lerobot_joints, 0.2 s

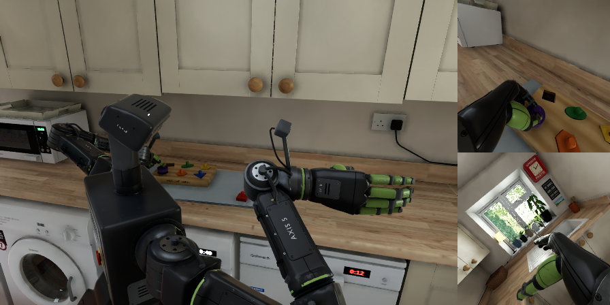R joints 82 70 -31 141 28 -115 134, 401 -376 421, 99 1 -14, 3 -99 14, 96, tips 15 -12 123, 21 106 124, 4 106 125, -13 107 122, -28 104 102. L joints 57 122 -79 123 30 -52 156, 307 649 97, 70 16 -69, 21 -98 -1, 5, tips 16 -32 125, 16 -60 125, 7 -45 63, -10 -43 56, -22 -42 51. Torso joints 404. Base. Camera -110 -678 665, 48 80 -35, 86 -52 0
{"right_j1.pos": 81.8, "right_j2.pos": 70.2, "right_j3.pos": -30.7, "right_j4.pos": 141.4, "right_j5.pos": 28.4, "right_j6.pos": -115.0, "right_j7.pos": 134.4, "right_grip.pos": 100, "right_thumb_x.pos": 14.9, "right_thumb_y.pos": -12.0, "right_thumb_z.pos": 123.1, "right_index_x.pos": 21.1, "right_index_y.pos": 105.6, "right_index_z.pos": 124.2, "right_middle_x.pos": 3.9, "right_middle_y.pos": 106.2, "right_middle_z.pos": 125.3, "right_ring_x.pos": -12.6, "right_ring_y.pos": 106.7, "right_ring_z.pos": 121.6, "right_little_x.pos": -28.1, "right_little_y.pos": 104.4, "right_little_z.pos": 102.2, "left_j1.pos": 56.8, "left_j2.pos": 122.3, "left_j3.pos": -79.2, "left_j4.pos": 122.5, "left_j5.pos": 29.8, "left_j6.pos": -52.3, "left_j7.pos": 155.8, "left_grip.pos": 5, "left_thumb_x.pos": 16.1, "left_thumb_y.pos": -32.4, "left_thumb_z.pos": 124.6, "left_index_x.pos": 15.9, "left_index_y.pos": -59.7, "left_index_z.pos": 125.3, "left_middle_x.pos": 6.9, "left_middle_y.pos": -45.0, "left_middle_z.pos": 62.9, "left_ring_x.pos": -10.2, "left_ring_y.pos": -42.7, "left_ring_z.pos": 55.9, "left_little_x.pos": -21.8, "left_little_y.pos": -41.8, "left_little_z.pos": 51.2, "t1.pos": 404.3, "forward.pos": 0.0, "left.pos": 0.0, "turn_left.pos": 0.0}

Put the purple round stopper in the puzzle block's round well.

{"right_j1.pos": 81.8, "right_j2.pos": 70.3, "right_j3.pos": -30.7, "right_j4.pos": 141.4, "right_j5.pos": 28.5, "right_j6.pos": -114.9, "right_j7.pos": 134.4, "right_grip.pos": 100, "right_thumb_x.pos": 14.9, "right_thumb_y.pos": -11.9, "right_thumb_z.pos": 123.1, "right_index_x.pos": 21.1, "right_index_y.pos": 105.6, "right_index_z.pos": 124.3, "right_middle_x.pos": 3.9, "right_middle_y.pos": 106.2, "right_middle_z.pos": 125.3, "right_ring_x.pos": -12.6, "right_ring_y.pos": 106.7, "right_ring_z.pos": 121.6, "right_little_x.pos": -28.1, "right_little_y.pos": 104.3, "right_little_z.pos": 102.2, "left_j1.pos": 57.5, "left_j2.pos": 121.2, "left_j3.pos": -81.5, "left_j4.pos": 121.4, "left_j5.pos": 26.6, "left_j6.pos": -51.6, "left_j7.pos": 157.8, "left_grip.pos": 0, "left_thumb_x.pos": 16.8, "left_thumb_y.pos": -44.2, "left_thumb_z.pos": 121.2, "left_index_x.pos": 17.5, "left_index_y.pos": -49.1, "left_index_z.pos": 122.0, "left_middle_x.pos": 6.8, "left_middle_y.pos": -44.5, "left_middle_z.pos": 63.5, "left_ring_x.pos": -10.3, "left_ring_y.pos": -43.0, "left_ring_z.pos": 55.4, "left_little_x.pos": -21.3, "left_little_y.pos": -41.3, "left_little_z.pos": 51.6, "t1.pos": 404.3, "forward.pos": 0.0, "left.pos": 0.0, "turn_left.pos": 0.0}
